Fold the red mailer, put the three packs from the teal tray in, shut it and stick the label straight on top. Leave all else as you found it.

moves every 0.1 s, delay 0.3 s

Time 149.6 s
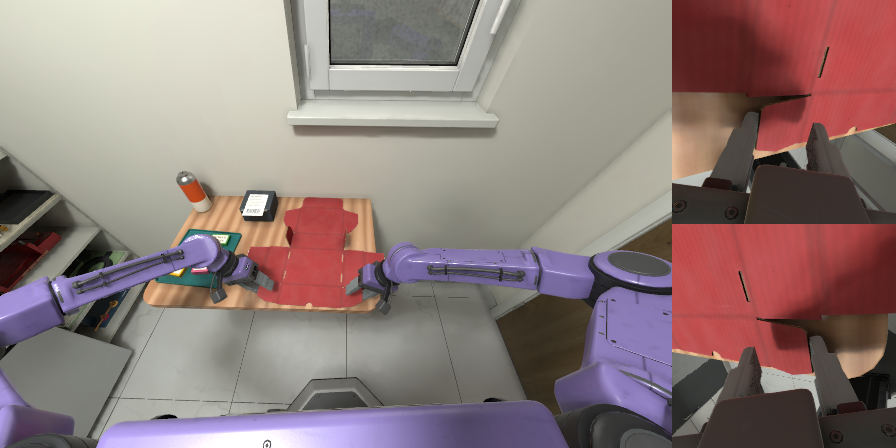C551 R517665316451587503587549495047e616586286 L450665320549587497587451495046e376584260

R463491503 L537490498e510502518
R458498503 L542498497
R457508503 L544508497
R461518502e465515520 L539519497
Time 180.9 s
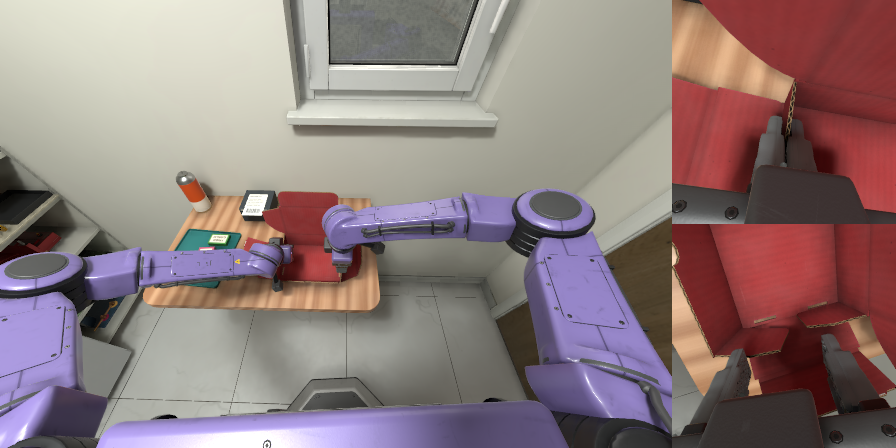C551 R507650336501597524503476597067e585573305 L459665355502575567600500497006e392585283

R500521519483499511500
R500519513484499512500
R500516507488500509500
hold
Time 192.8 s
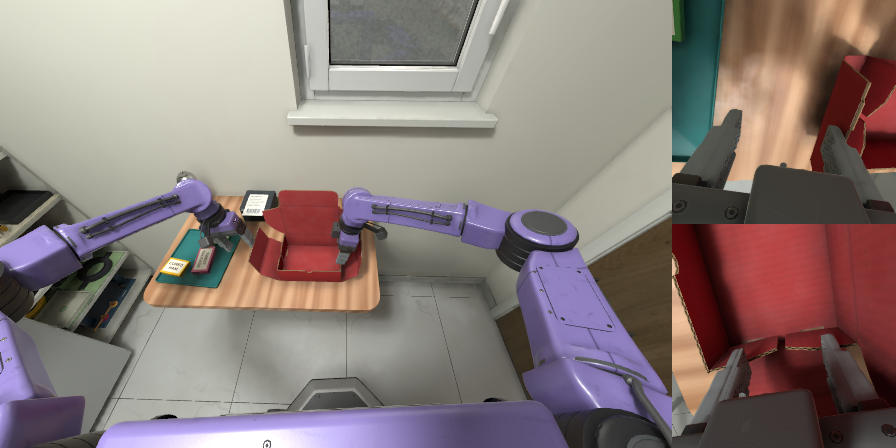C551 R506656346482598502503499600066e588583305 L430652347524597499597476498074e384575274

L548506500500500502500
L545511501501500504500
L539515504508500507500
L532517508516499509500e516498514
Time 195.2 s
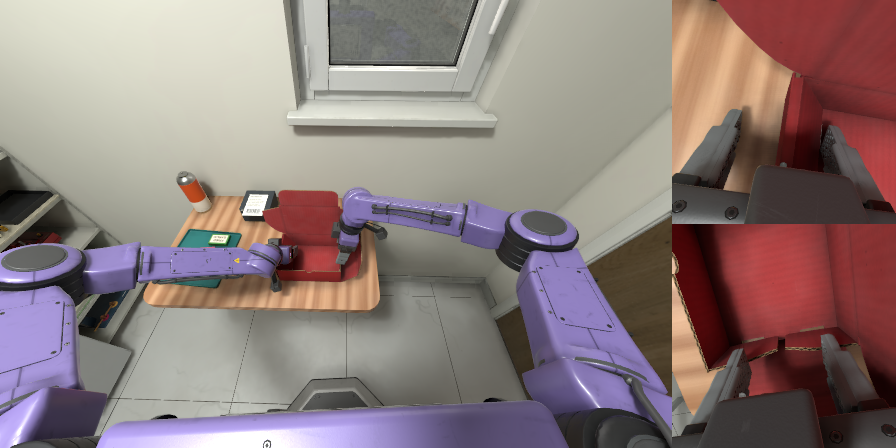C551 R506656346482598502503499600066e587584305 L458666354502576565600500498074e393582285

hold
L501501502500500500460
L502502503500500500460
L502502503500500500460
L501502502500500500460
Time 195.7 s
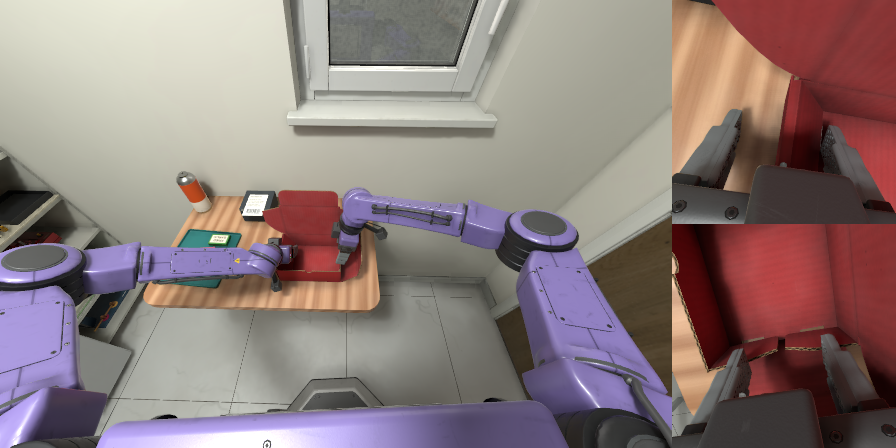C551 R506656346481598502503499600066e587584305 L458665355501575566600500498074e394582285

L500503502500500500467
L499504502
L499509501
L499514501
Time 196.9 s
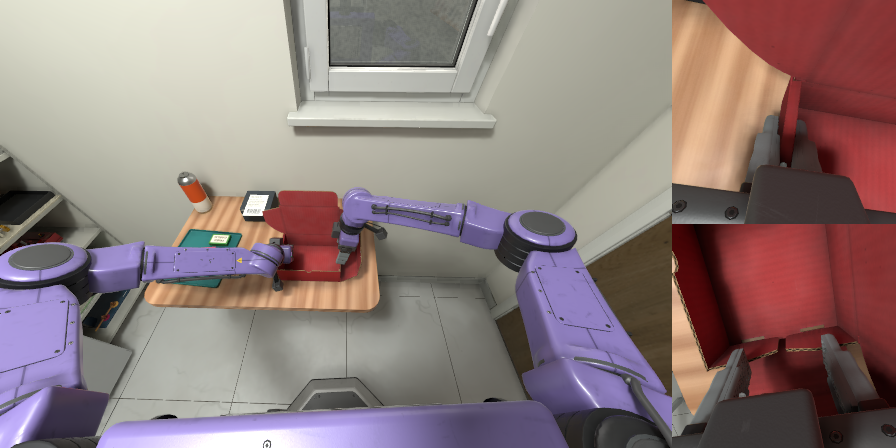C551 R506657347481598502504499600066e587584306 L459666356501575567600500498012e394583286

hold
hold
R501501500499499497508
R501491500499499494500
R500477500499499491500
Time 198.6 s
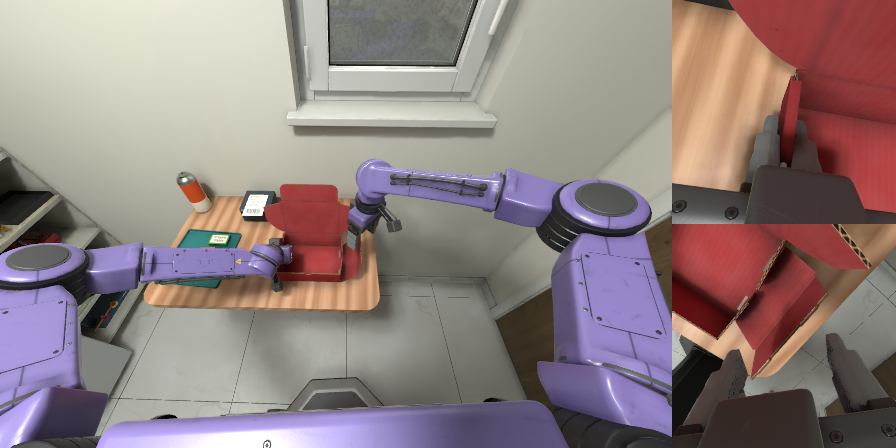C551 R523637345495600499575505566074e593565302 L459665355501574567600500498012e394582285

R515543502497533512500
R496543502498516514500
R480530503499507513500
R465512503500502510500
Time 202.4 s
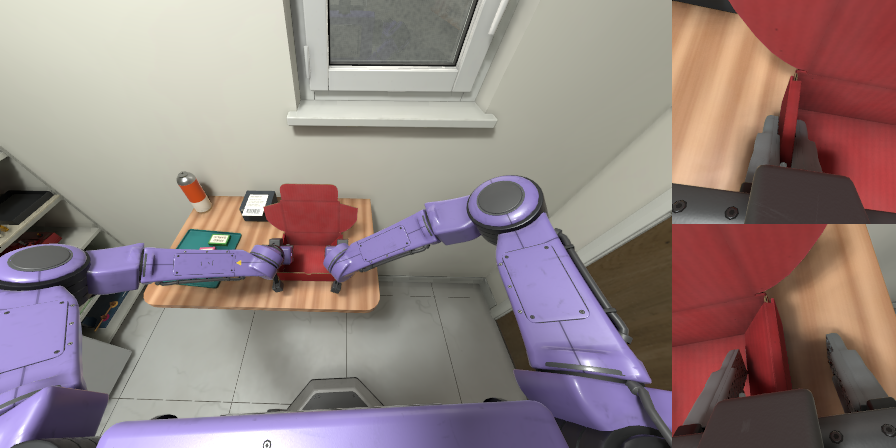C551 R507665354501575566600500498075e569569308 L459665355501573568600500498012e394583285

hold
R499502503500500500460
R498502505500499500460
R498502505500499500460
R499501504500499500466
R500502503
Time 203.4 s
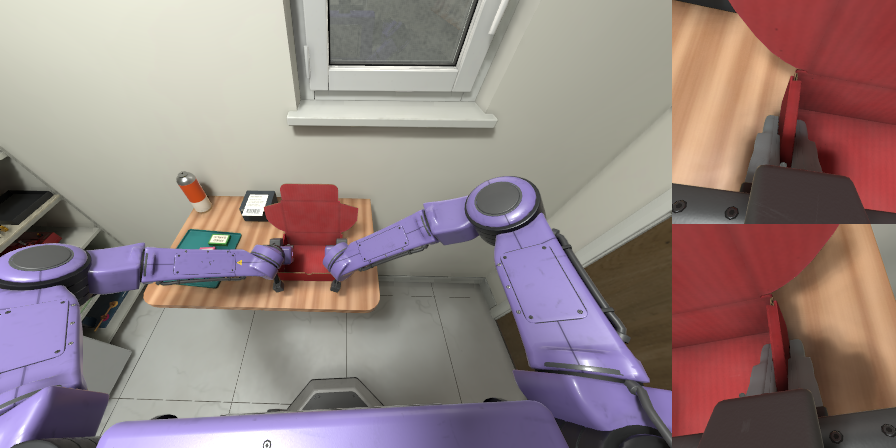C551 R507666355500575566600500499012e568569308 L459665355501573568600500498012e394583285

R501520502
R501521502
R501520502
R501516502
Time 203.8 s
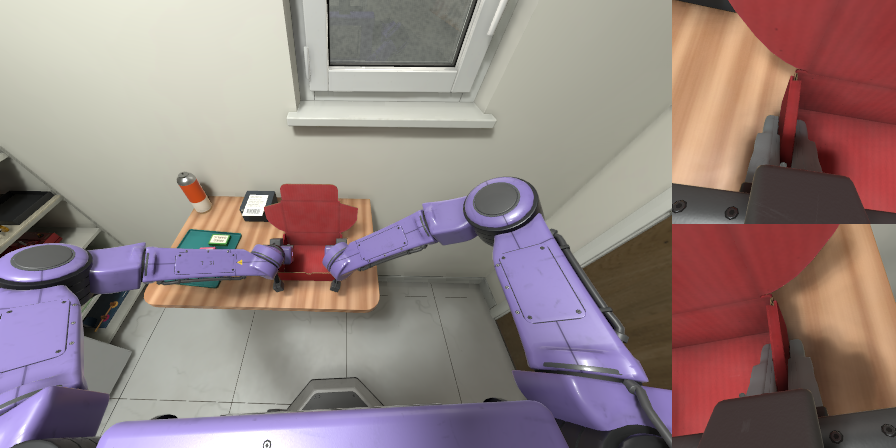C551 R507666355501575566600500499012e568569309 L459666356501573568600500499012e394583286

R501511502
R501510502
hold
hold
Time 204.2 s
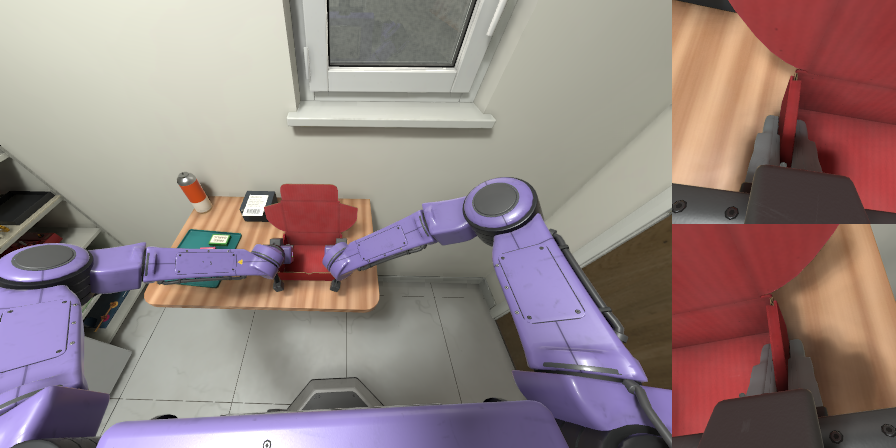C551 R506666356501575566600500499012e568570310 L459666356501573568600500499012e394583287

hold
R501508502499500500524e504505500 L498507500497500500524
R502506502 L499505501497499501500
R503505502500499495500 L497505501497499506500
R505503503501500490500 L495504502499499511500
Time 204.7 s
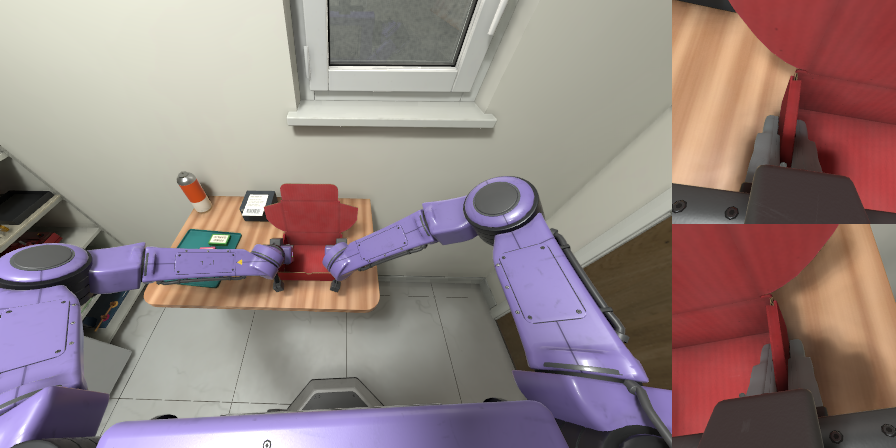C551 R507666355501575567600500499012e568569309 L459666356501573568600500499012e394583286

R504509502501500489500 L496510501500500511500
R503515502 L498515501
R501518502 L499518501
R501520502 L500520501
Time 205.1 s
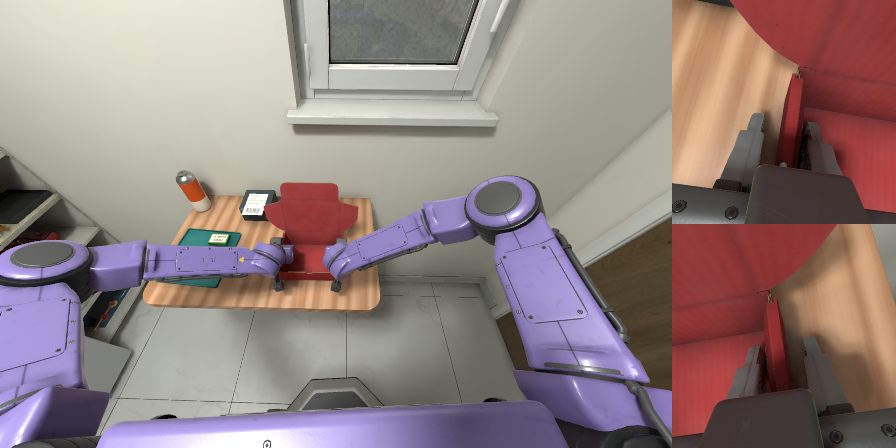C551 R507666354502576565600498499036e568569308 L459665355498575566600503499036e396582286

hold
R501516502502500500500 L500517502501499500500
R500505503503500505500 L501505502502499495500
R498493503504500509500 L503493503503499491500
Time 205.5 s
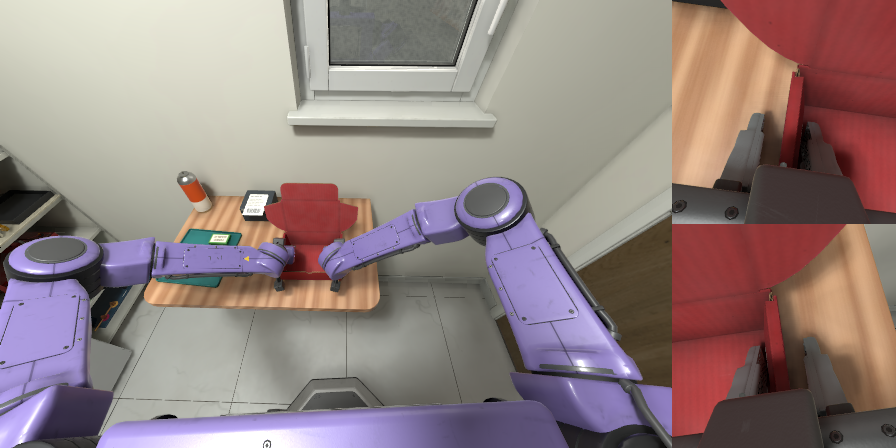C551 R508667356508576565600490500036e564570310 L458667356493575565599510499036e398582289

R498490504504500509500 L503490503504499491500
R499490504
hold
hold
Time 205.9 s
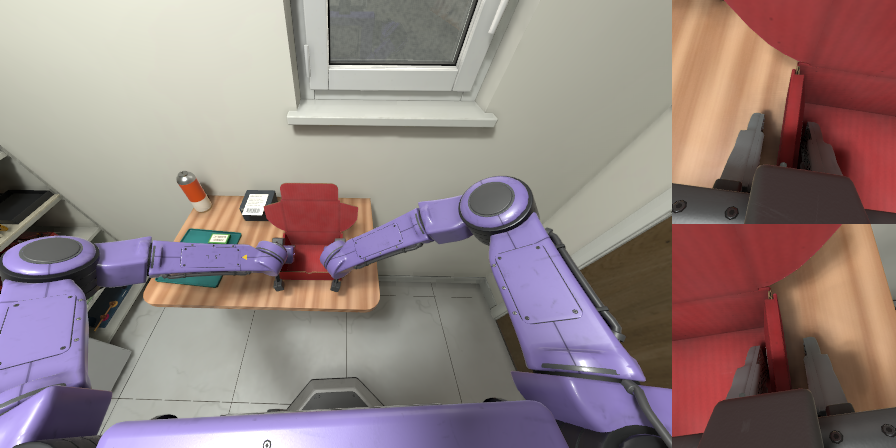C551 R507667354504577563600495500036e567569308 L459667355497577563600505499036e397581287

hold
L499500500
R500501500
hold
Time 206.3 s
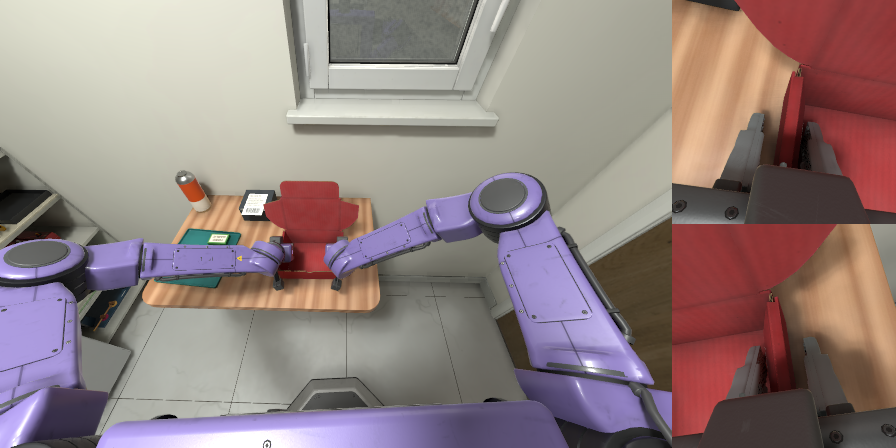C551 R507664355500575566600500500036e569567307 L459664355500575566600500499036e395581285

R500500498
R500500498 L500500500
hold
hold
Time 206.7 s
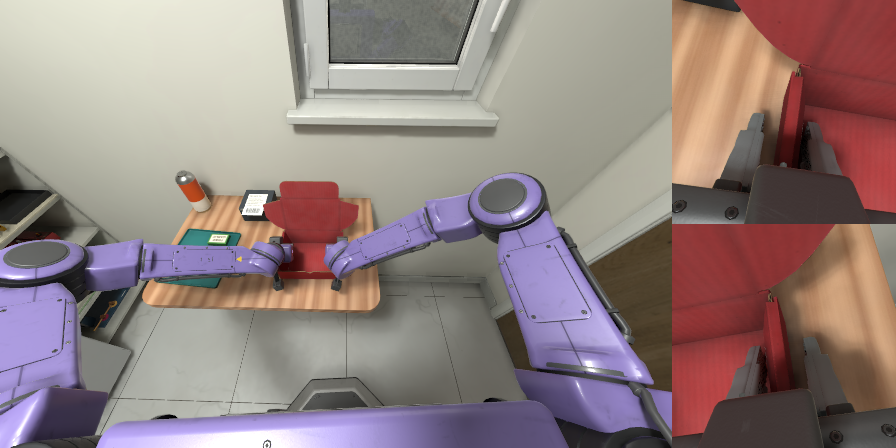C551 R507664354500575566600500500036e569567307 L459664355500575566600500499036e395581285

R501500499
hold
hold
R502501501500501497497e497503501 L499501501500500503497
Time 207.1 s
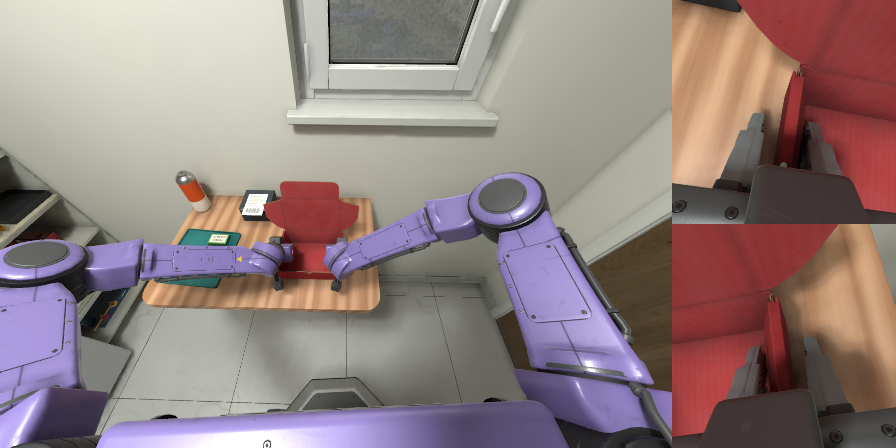C551 R507664354500575566600500500036e569567307 L459664355500575566600500499036e395581285

R503502503500502494500 L498502503500501505500e504502503
R503502503500501493497 L497503503499501506497
R502502502 L498503502499500505500
R501501501500500497497 L498501501500500503497
R501501500
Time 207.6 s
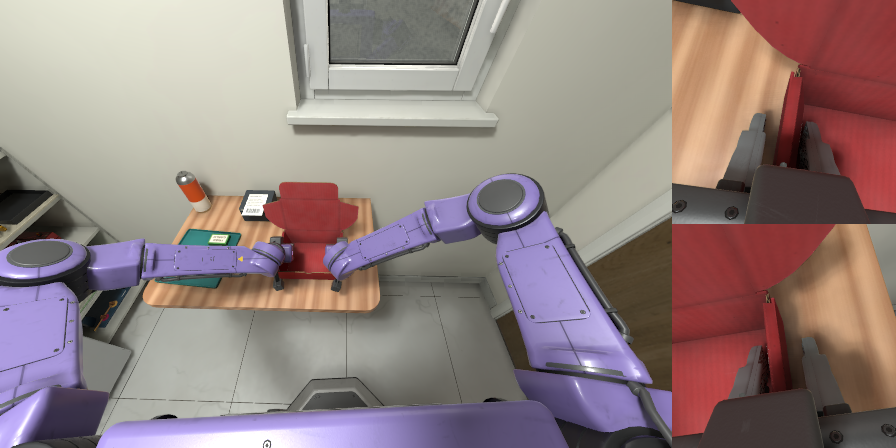C551 R507665354502575566600498499034e568568307 L459665355499575566600503499033e395581285

R501502499500501499497 L499501500500500501497
R501503499 L499503500
R500507500500500500497 L499508500500500500497
R500512500 L500512500
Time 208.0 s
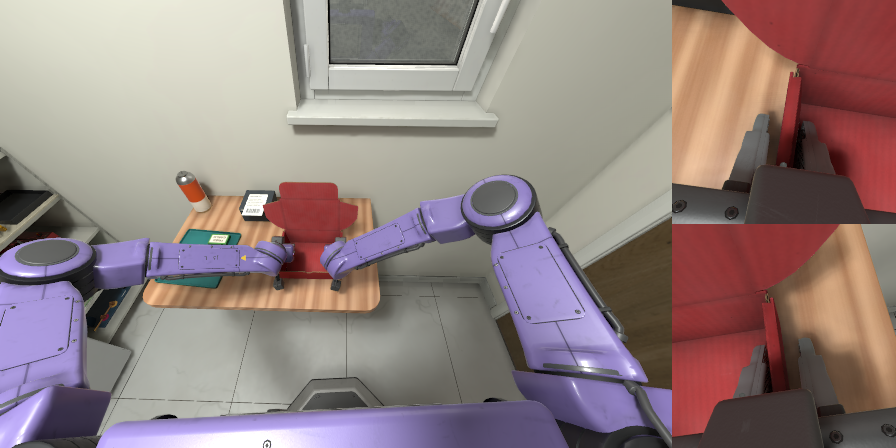C551 R508665355506575566600494499028e567568307 L459665355496575566600506499028e396582286

R501517500501500500497 L500517499500500500497
R501520499 L500520499
R501520499501500499497 L499520498501500501497
R502520499
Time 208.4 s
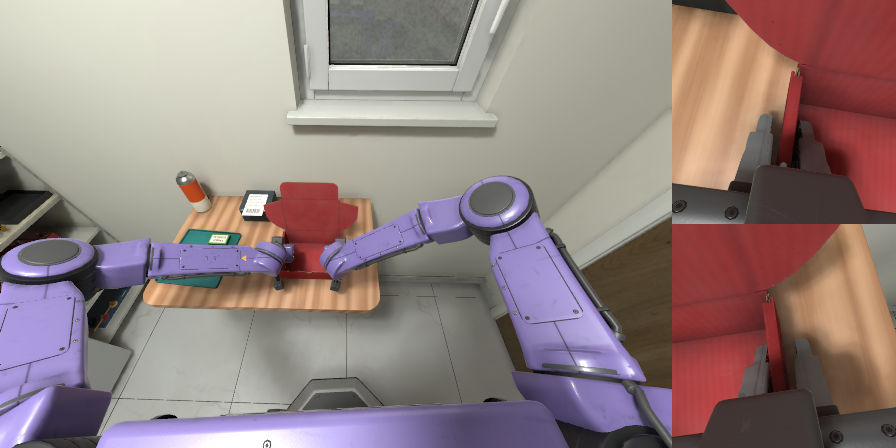C551 R508666355506575566600494498023e566569308 L458666356496575566600507499022e397582287

R502519499501501498497 L499519499501500501497
R503516499502501498500 L499516499
R503508499502501498497 L498508499502499501500
R503499500503501497500 L498500499
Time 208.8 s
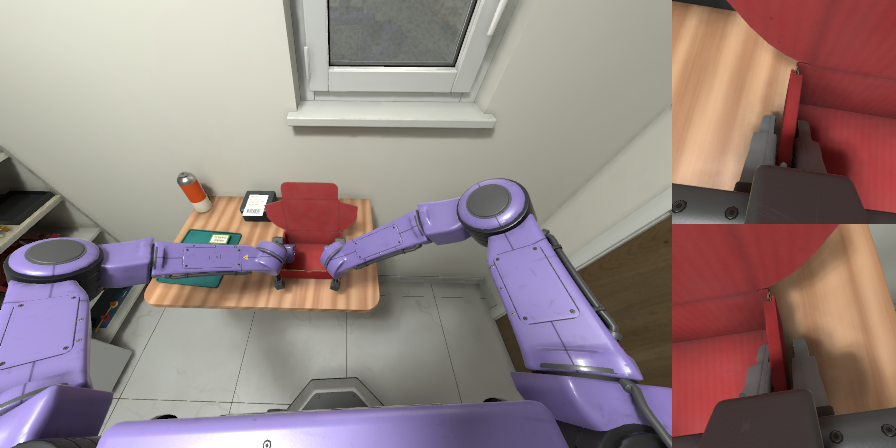C551 R507668357505576565600495499018e566570310 L458668358496576565600506498017e397583289

R503497500 L498498499
L498497500
R503498501 L498498500
R503500502503501498497
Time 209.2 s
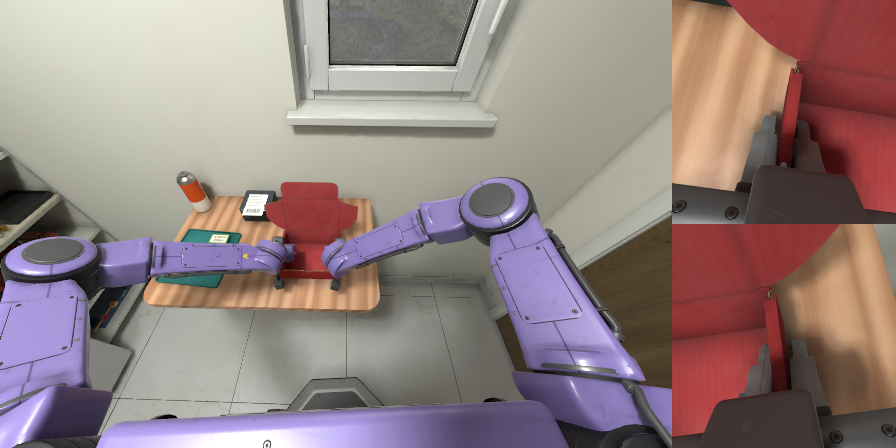C551 R507667355504577564600495500016e567569308 L459667356497577564600506498016e397582288

R503501502
R503502502502501499500 L498502501501500501497
hold
hold
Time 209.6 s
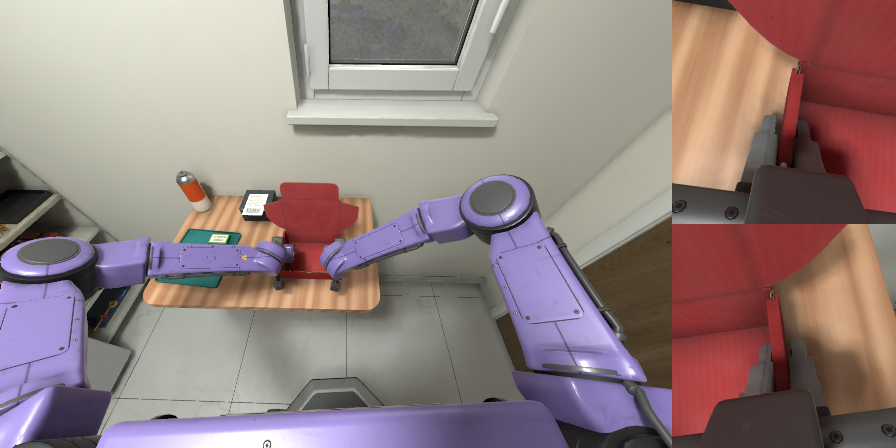C551 R507666355505576565600494499015e566568308 L459666356496576565600506498016e397582287

hold
R502503502503501500496 L499503501502500500496
R501504502504502500509 L500504502503501499509
R501507503506502500500 L500507503505501499500
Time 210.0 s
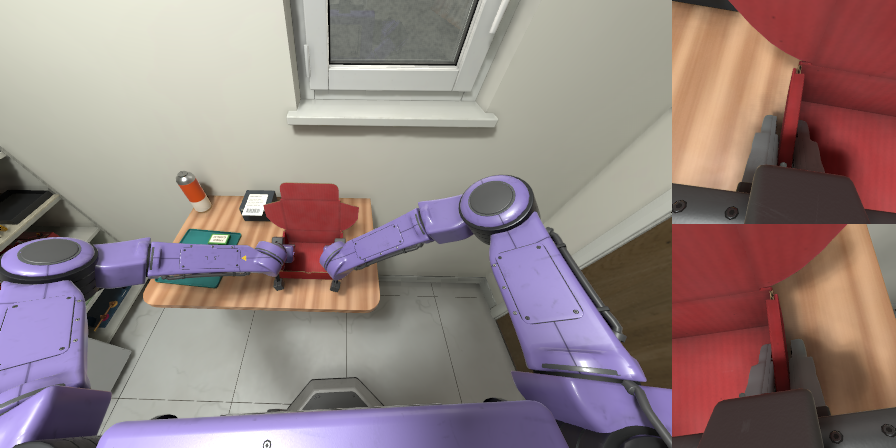C551 R507666354505576565600494499015e566568308 L459666356496576565600506499015e397582287

R501510503507501500500 L500510504506501499500
R501513504508501500500 L500513504507501499500
R501514503509500499500 L500515503508501500500
R501514502 L499515501
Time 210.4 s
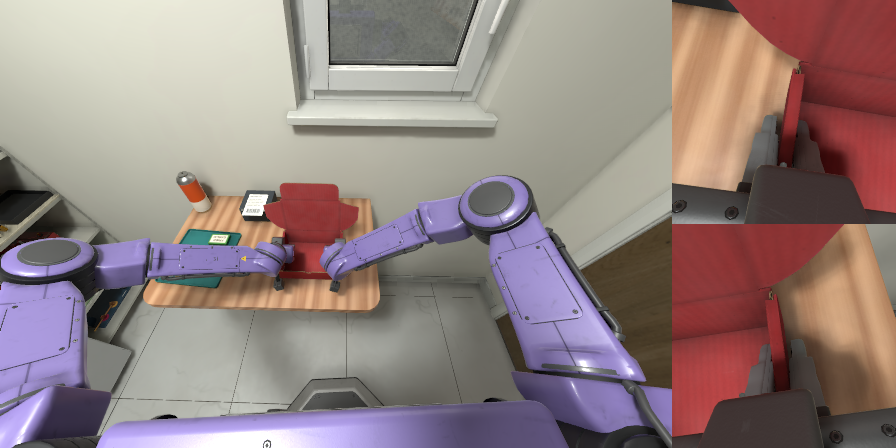C551 R507666355505575566600495498015e566569308 L459666356497575566600505498015e396582287

R501515501 L499516501
L499517500505500500500
hold
hold
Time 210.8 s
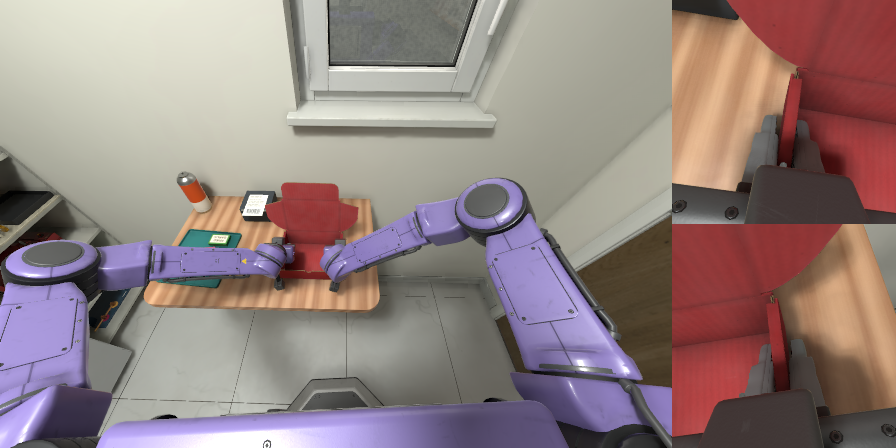C551 R507667357504572569600496498015e565570309 L459666358498572569600505498015e396583288

hold
hold
hold
hold
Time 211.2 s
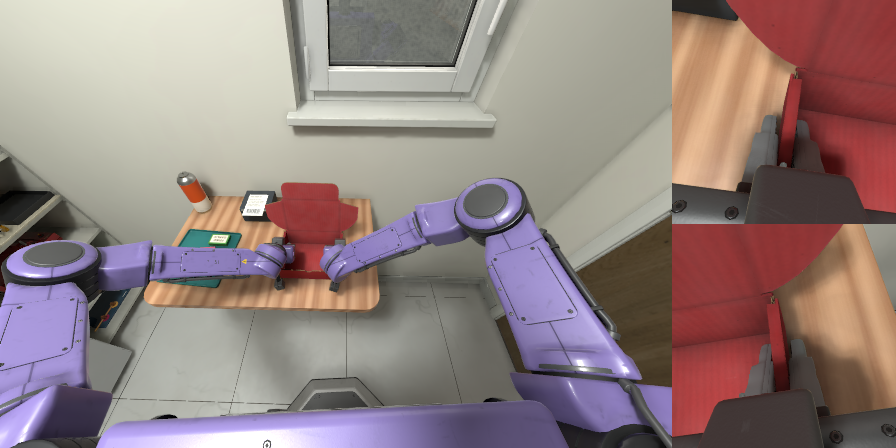C551 R507666357505572569600496498015e564570310 L459666358498572570600505498015e396583288

hold
hold
hold
R500513499505500501522e500512501 L496516499505500506521
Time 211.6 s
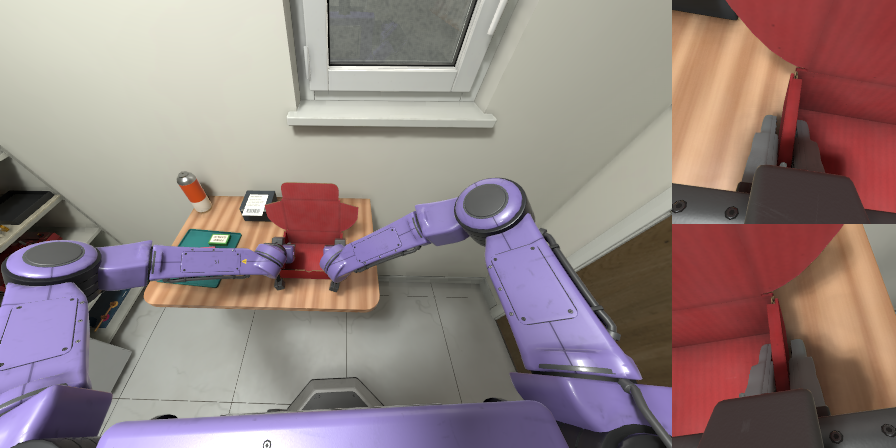C551 R507666357505572569600496498015e564570309 L459666358498572569600505498015e396583288

R499510499505500504500 L494516498505500512500
R499509498505500505500 L493516498505500515500
R499508499506500504500 L493515498505501515500
R500508499
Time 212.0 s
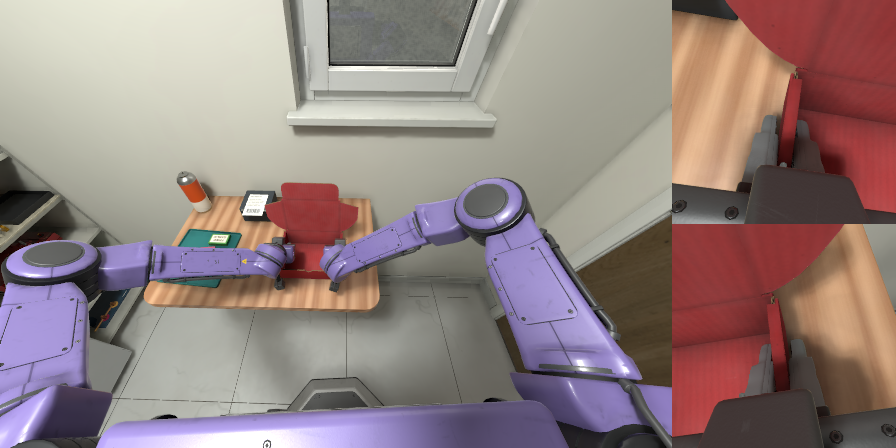C551 R507666357504572569600496498023e565570309 L459666358498572569600505498026e396583288

R500509499505500500500 L497515498505500505500
R502511499504500494500 L500512498505499495500e495512495
R504513498503500488500 L503509498505499487500e487512489
R506515498503500483500 L505506498505499481500
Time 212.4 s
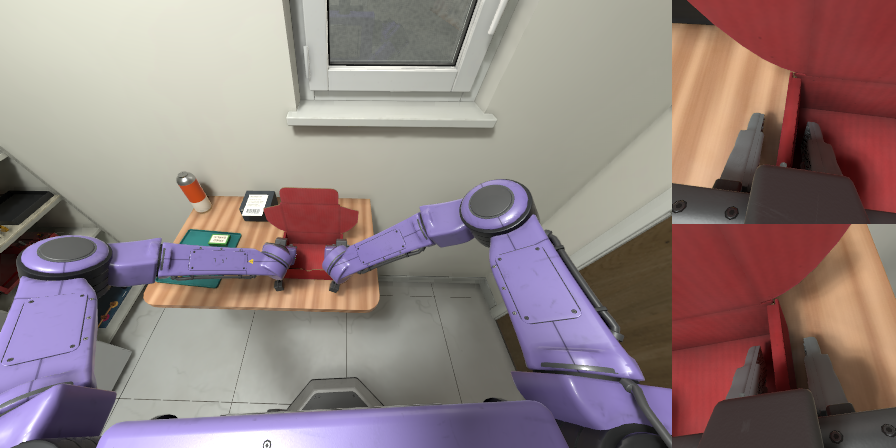C551 R506666356501571570600502497037e567571309 L457667358488571569598520497036e399583290

R507517498503499481500 L505503498504499481500
R506517499504499484500 L503503499504500486500
R505517499504500488500
hold
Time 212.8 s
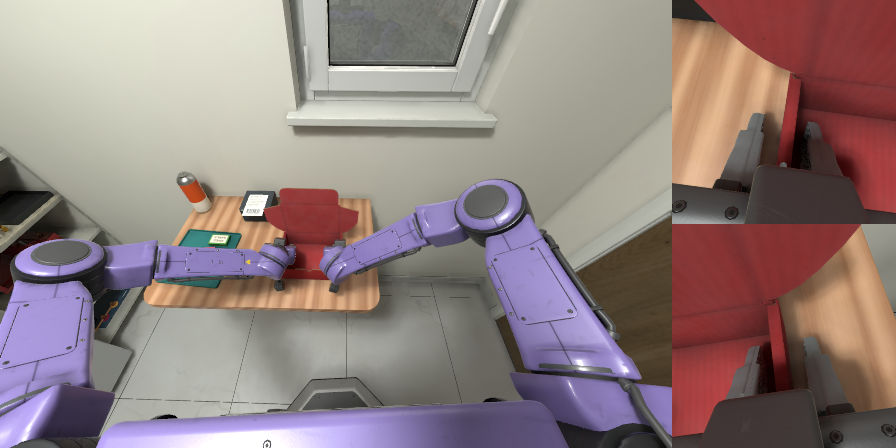C551 R507667356507571570600493497037e564571309 L458666357494572570599510497036e397584288

R503515499505501497500
R499509500504501506500 L498506501500500503500
R496502500502501515500 L497505501498500506500
R496498500500502518500 L497502501495500504500
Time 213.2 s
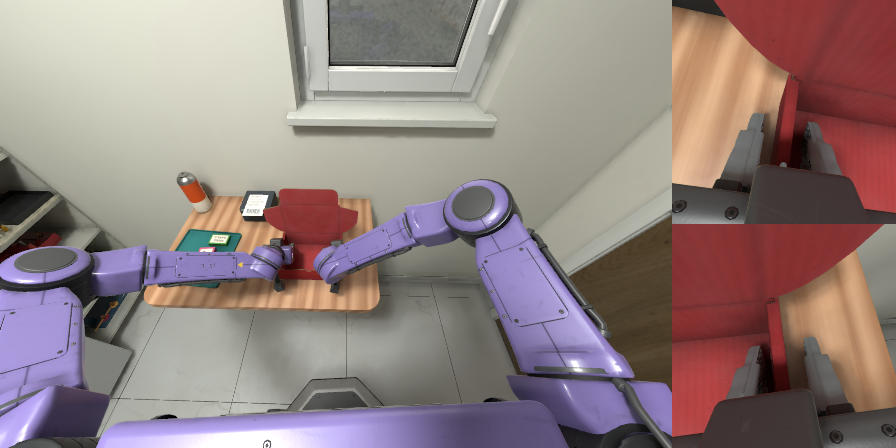C551 R508667356515571569598480499037e560571309 L459666357502570571600499498036e394585285

R497494501499501516500 L499498501494500500500
R498494502499501510500 L500496501495500497500
hold
hold
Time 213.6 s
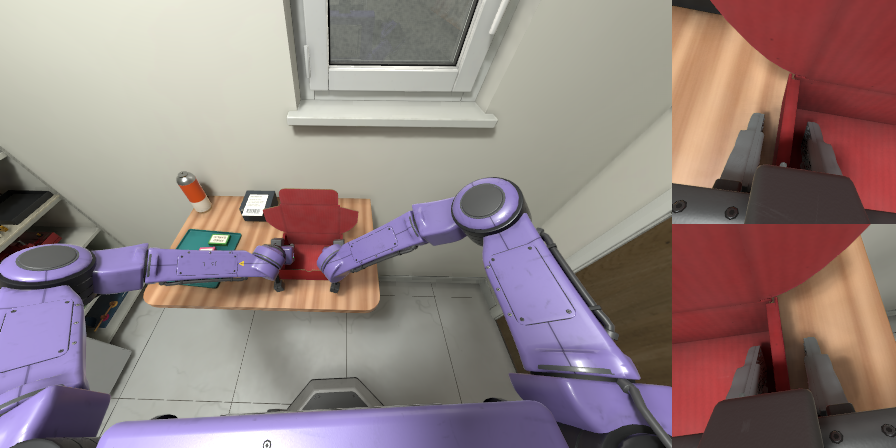C551 R508667355508574567600491498037e564569308 L459666356499572569600503498036e395583286

R499499500
R500500500
hold
hold
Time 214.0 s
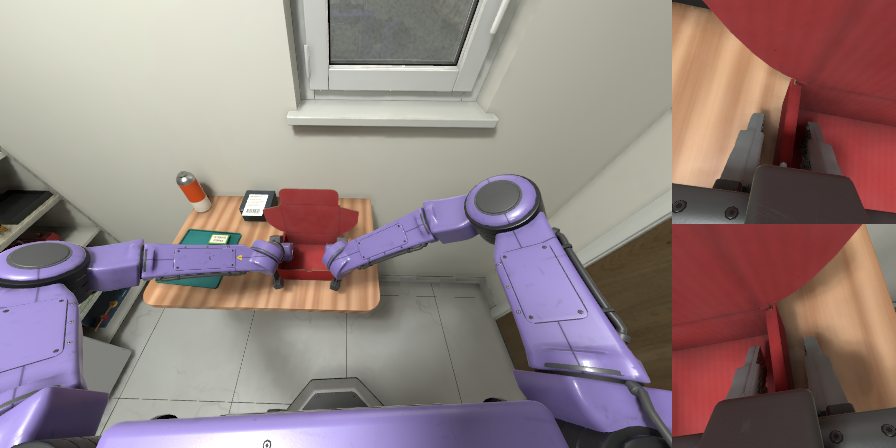C551 R507665355502575566600500497037e568568307 L459665356501575566600500498036e395582285

hold
L499501498
hold
hold
hold
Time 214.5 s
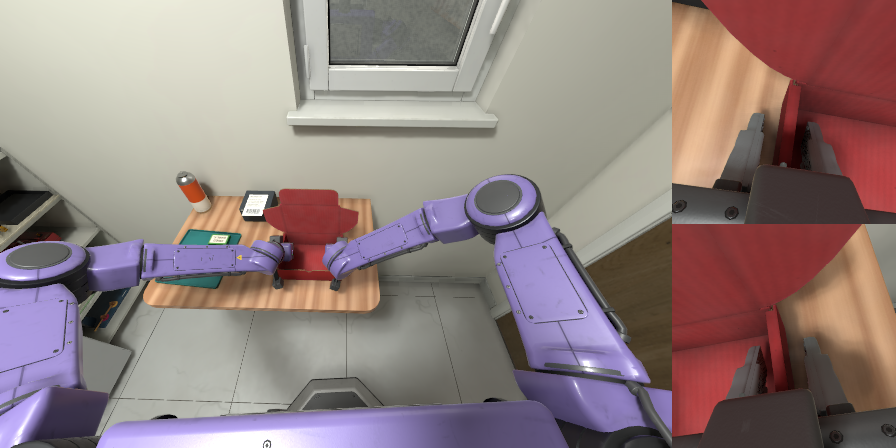C551 R507665355502575566600500497037e568568307 L459665356501575566600500498036e395582285

hold
R500498498496500500500e504501500 L500495497492500501500
R500496497492500500500e507496499 L500489494483500501500
R500492495487500500500 L499480490471500501500
R500489494483499501500 L499474485463500501500e513467509
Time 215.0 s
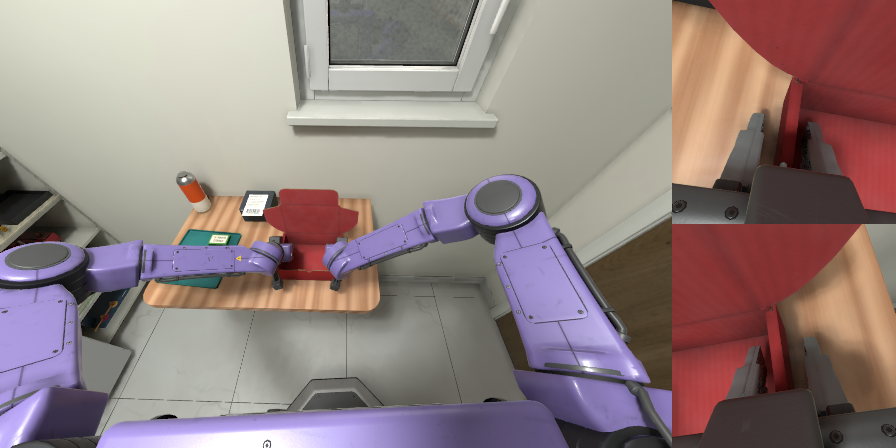C551 R507665355502575566600500497037e568568307 L459665355501575566600500498036e394582285

R500486492480499501500 L499468482456500501500e516470510
R499485491478500501500 L497465479454500501500e518479511
R499485490477500501500 L479469479462501500500
R499484491477500501500 L457477481474501499500
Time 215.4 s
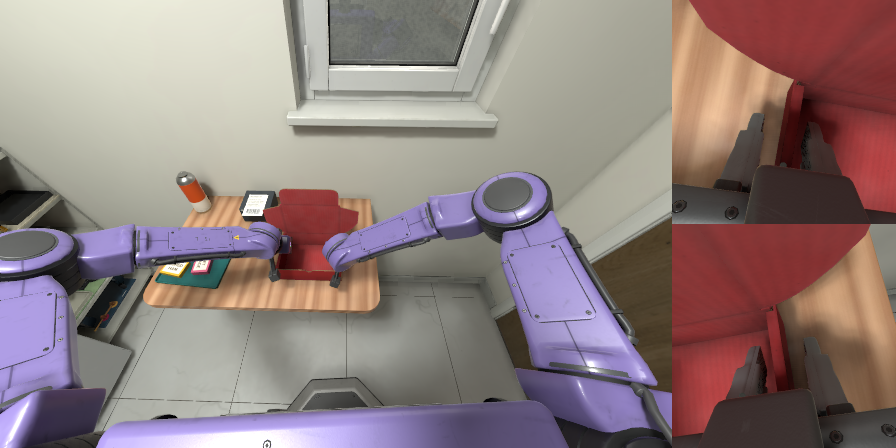C551 R507664354502580559600500497037e570566307 L458662354500586550600501498036e396574286

R499484490477500501500 L436488486486500499500
R498483490478499501500 L423498491493498499500e463505468
R499482489477499502500 L420505496497497500500
R503482490478499502500 L420511500499496500500
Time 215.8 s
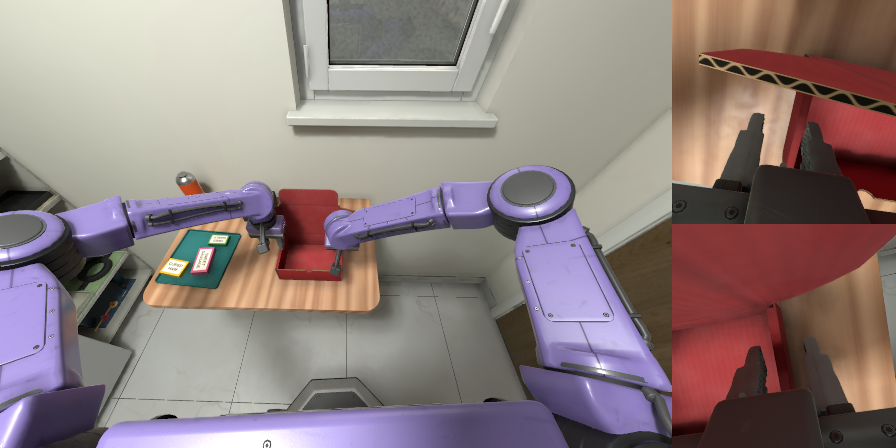C551 R507659351501593536600500497037e573563306 L453651347499600506600501498036e398568287

R512479491481499505500e519504497 L422513502500496501500
R521477493486499508500e532501493 L423514504500496501500
R531475495492500510500e546500488 L423515504500495500500
R536476497496500511500 L425516504500495500500
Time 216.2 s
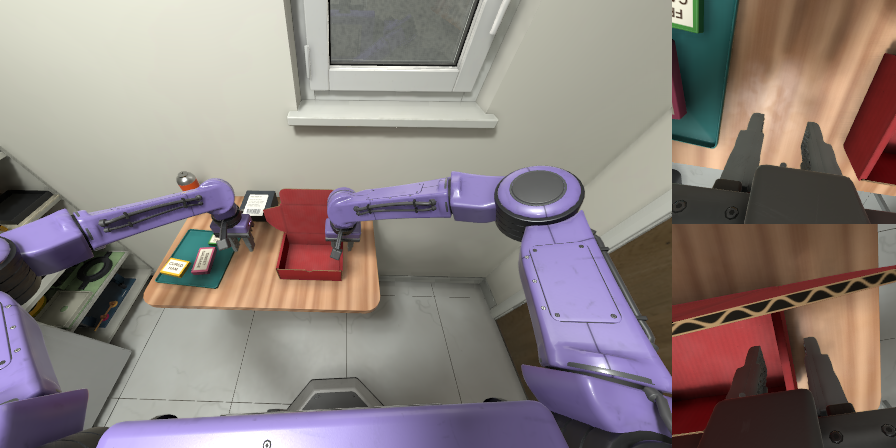C551 R508653348500599513600500498037e576563306 L429651345500600500600500500036e388570277

R534479498499500510500 L437520503500496500500
R528484499500500509500 L452524503500497501500
R518489500 L471520502
R510494500 L486513501
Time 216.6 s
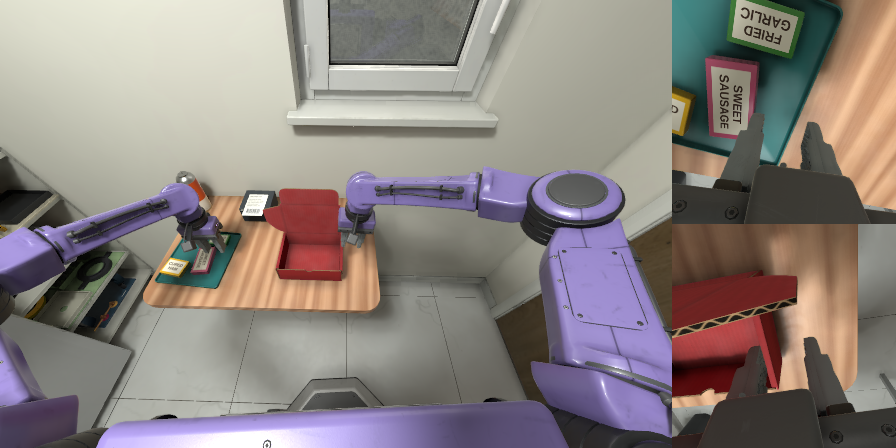C551 R515645346491600501600509498037e587563303 L405656346501600500600499505036e382573270

hold
hold
hold
L500500500
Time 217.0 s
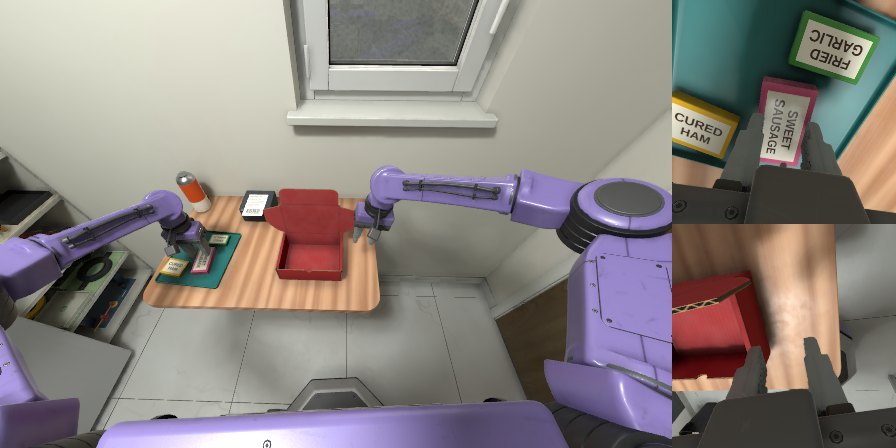C551 R522641346483599501599517498037e597563299 L393662347500600500600500508036e381576270

hold
hold
L500499501
R500499500
hold
L501499500
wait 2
L501505499500499500528e499505499
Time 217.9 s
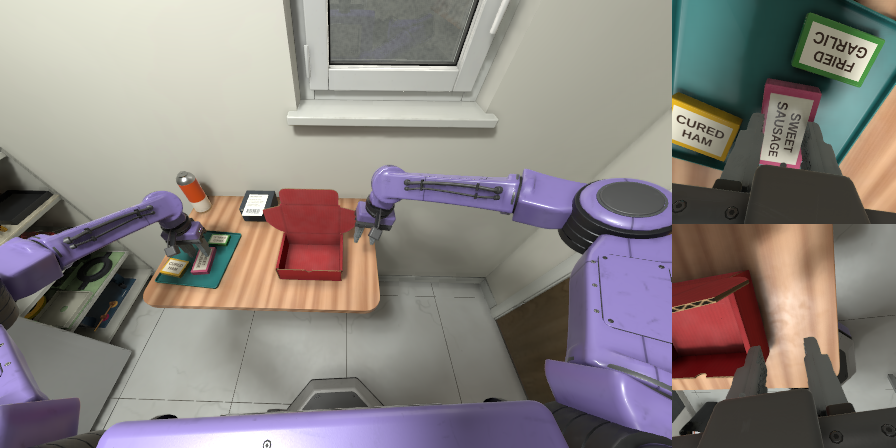C551 R523641346483599501598517498037e598562298 L392662347500600500600500508036e381576270

L501511498
L501520498
L501524499
L501520499
hold
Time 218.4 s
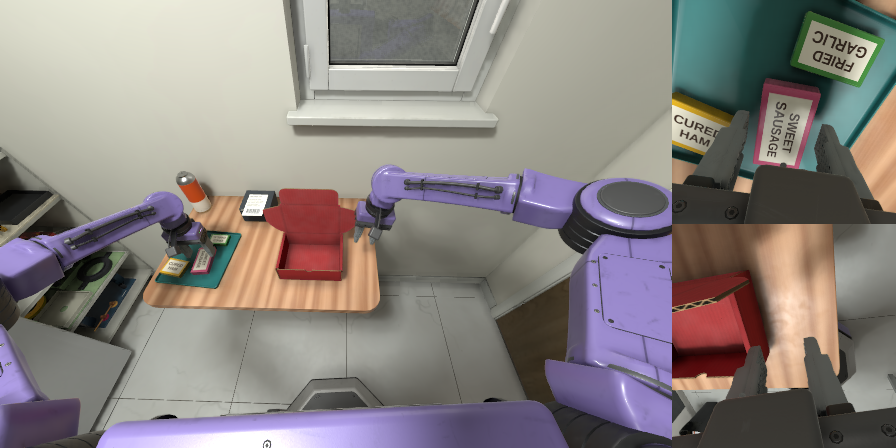C551 R523640346483599501598517498037e597562299 L392663347500600500600500508064e381576270

hold
R501500500
hold
hold
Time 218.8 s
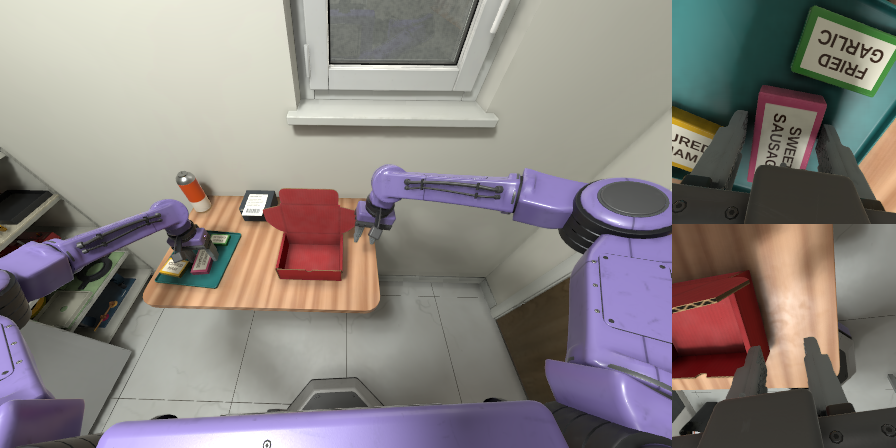C551 R523640346483599501599517498037e598562298 L393670346500600500600500509064e382579271

L500500500500500500497
hold
L500500500500500500497
hold
L500500500500500500497
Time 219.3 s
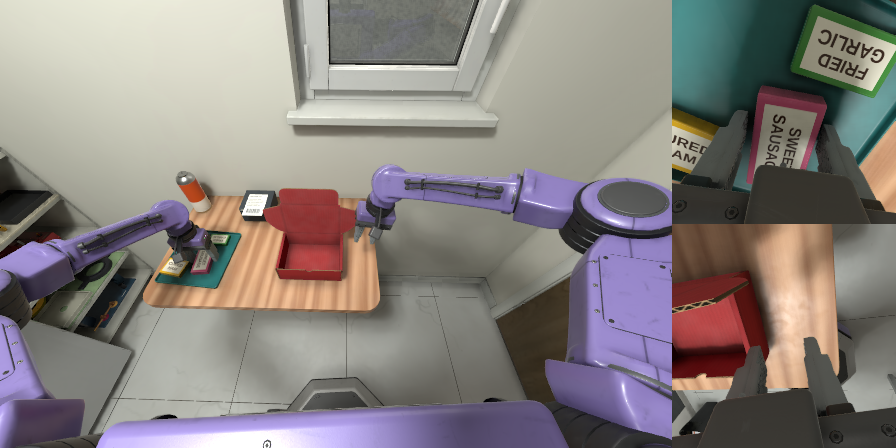C551 R523640346483599501598517498037e598562298 L393670347500600500600500509061e382579271

hold
L500500500500500500497
hold
L500499500500500500497
